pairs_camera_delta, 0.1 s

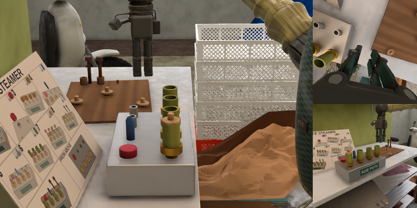R -37 -98 1407, 2 94 35, -6 -35 94, 28. Camera 581, -2 -94 -35

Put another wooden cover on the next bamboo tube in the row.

position x=-9 y=+10 z=+70 rotation rx=+0.6 ry=+0.1 rz=+0.0
